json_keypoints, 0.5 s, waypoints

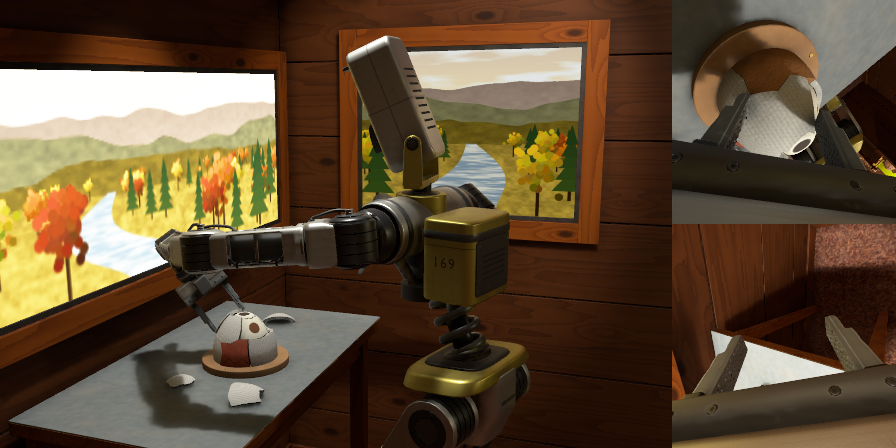R 521 -379 127, 57 1 -82, -73 -46 -51, 83. L 481 141 102, -45 -36 -82, -40 -74 54, 69. Base. Camera -762 1296 631, 61 -77 -18, -79 -62 -1
{"right": {"points": [452.3, -380.0, 225.2, 558.2, -355.3, 152.8, 483.0, -402.4, 100.2]}, "left": {"points": [535.0, 183.8, 200.2, 463.0, 108.2, 126.1, 498.3, 174.1, 77.9]}, "base": [0.0, 0.0, 0.000]}

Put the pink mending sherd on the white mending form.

{"right": {"points": [451.9, -380.0, 225.8, 557.8, -355.3, 153.4, 482.7, -402.4, 100.8]}, "left": {"points": [535.0, 183.9, 198.1, 460.3, 103.0, 127.9, 501.1, 179.3, 72.1]}}
